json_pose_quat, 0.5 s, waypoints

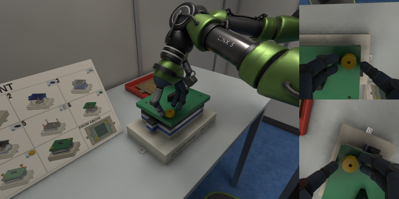R 421 -112 159, -5 0 -100, -99 -11 5, 38, tips 0 -28 145, 12 27 146, -12 26 146. L 374 84 169, -3 -4 -100, 44 89 -5, 38, tips 0 28 145, 12 -27 146, -12 -27 146. Base. Camera 223 491 467, 40 -75 -53, -89 -45 -4
{"right": {"position": [0.421, -0.112, 0.159], "rotation": [0.014, 0.746, -0.666, -0.018], "gripper": 0.038, "thumb": [0.000, -0.028, 0.145], "index": [0.012, 0.027, 0.146], "middle": [-0.012, 0.026, 0.146]}, "left": {"position": [0.374, 0.084, 0.169], "rotation": [0.007, -0.228, -0.973, 0.023], "gripper": 0.038, "thumb": [0.000, 0.028, 0.145], "index": [0.012, -0.027, 0.146], "middle": [-0.012, -0.027, 0.146]}, "base": [0.000, 0.000, 0.000]}

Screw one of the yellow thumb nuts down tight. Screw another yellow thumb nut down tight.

{"right": {"position": [0.421, -0.112, 0.157], "gripper": 0.040, "thumb": [0.000, -0.029, 0.146], "index": [0.012, 0.028, 0.147], "middle": [-0.012, 0.028, 0.147]}, "left": {"position": [0.375, 0.085, 0.158], "rotation": [0.008, -0.211, -0.977, 0.023], "gripper": 0.039, "thumb": [0.000, 0.029, 0.146], "index": [0.012, -0.028, 0.147], "middle": [-0.012, -0.028, 0.147]}}
